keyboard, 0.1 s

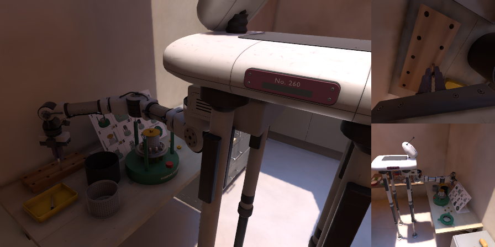R -542 628 912, -1 100 0, 100 1 1, 9. Base. Camera 725, 1 44 90, 100 -3 0

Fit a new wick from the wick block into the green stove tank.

> d4 r18 w1 x1
